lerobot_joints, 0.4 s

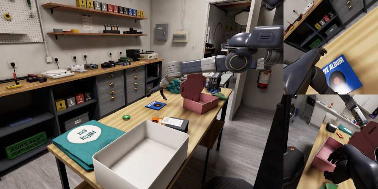R joints 55 71 -89 67 123 -90 -86, 443 -222 938, -21 19 -96, -14 96 23, 30, tips 15 24 125, 21 69 126, 4 69 126, -12 70 122, -28 72 109. L joints 26 76 -105 56 48 -54 74, 675 217 860, 0 0 -100, -92 -39 0, 96, tips 15 33 110, 21 -126 110, 4 -127 112, -13 -128 108, -30 -122 87. Torso joints 615. Base. Camera -311 983 1336, 80 -50 -33, -53 -85 -1
{"right_j1.pos": 55.2, "right_j2.pos": 71.0, "right_j3.pos": -89.1, "right_j4.pos": 67.3, "right_j5.pos": 122.6, "right_j6.pos": -90.4, "right_j7.pos": -86.0, "right_grip.pos": 31, "right_thumb_x.pos": 15.2, "right_thumb_y.pos": 24.3, "right_thumb_z.pos": 124.5, "right_index_x.pos": 21.4, "right_index_y.pos": 69.0, "right_index_z.pos": 125.8, "right_middle_x.pos": 3.8, "right_middle_y.pos": 69.3, "right_middle_z.pos": 125.6, "right_ring_x.pos": -12.3, "right_ring_y.pos": 69.5, "right_ring_z.pos": 121.6, "right_little_x.pos": -27.6, "right_little_y.pos": 71.7, "right_little_z.pos": 109.4, "left_j1.pos": 26.0, "left_j2.pos": 76.3, "left_j3.pos": -104.6, "left_j4.pos": 56.4, "left_j5.pos": 48.3, "left_j6.pos": -54.2, "left_j7.pos": 74.1, "left_grip.pos": 100, "left_thumb_x.pos": 15.3, "left_thumb_y.pos": 32.9, "left_thumb_z.pos": 109.8, "left_index_x.pos": 21.1, "left_index_y.pos": -126.4, "left_index_z.pos": 110.3, "left_middle_x.pos": 3.8, "left_middle_y.pos": -127.1, "left_middle_z.pos": 111.8, "left_ring_x.pos": -12.7, "left_ring_y.pos": -127.7, "left_ring_z.pos": 107.5, "left_little_x.pos": -29.7, "left_little_y.pos": -121.9, "left_little_z.pos": 87.3, "t1.pos": 614.6, "forward.pos": 0.0, "left.pos": 0.0, "turn_left.pos": 0.0}

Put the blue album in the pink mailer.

{"right_j1.pos": 55.1, "right_j2.pos": 71.0, "right_j3.pos": -89.0, "right_j4.pos": 67.1, "right_j5.pos": 122.6, "right_j6.pos": -90.5, "right_j7.pos": -86.0, "right_grip.pos": 31, "right_thumb_x.pos": 15.5, "right_thumb_y.pos": 24.5, "right_thumb_z.pos": 124.7, "right_index_x.pos": 20.6, "right_index_y.pos": 69.3, "right_index_z.pos": 126.0, "right_middle_x.pos": 3.8, "right_middle_y.pos": 69.4, "right_middle_z.pos": 125.6, "right_ring_x.pos": -12.3, "right_ring_y.pos": 68.9, "right_ring_z.pos": 121.6, "right_little_x.pos": -28.1, "right_little_y.pos": 71.7, "right_little_z.pos": 109.4, "left_j1.pos": 24.6, "left_j2.pos": 73.1, "left_j3.pos": -104.9, "left_j4.pos": 52.6, "left_j5.pos": 46.3, "left_j6.pos": -51.4, "left_j7.pos": 74.2, "left_grip.pos": 100, "left_thumb_x.pos": 15.2, "left_thumb_y.pos": 33.2, "left_thumb_z.pos": 109.7, "left_index_x.pos": 21.1, "left_index_y.pos": -126.3, "left_index_z.pos": 110.3, "left_middle_x.pos": 3.8, "left_middle_y.pos": -127.0, "left_middle_z.pos": 111.8, "left_ring_x.pos": -12.7, "left_ring_y.pos": -127.7, "left_ring_z.pos": 107.6, "left_little_x.pos": -30.0, "left_little_y.pos": -122.8, "left_little_z.pos": 86.1, "t1.pos": 614.6, "forward.pos": 0.0, "left.pos": 0.0, "turn_left.pos": 0.0}
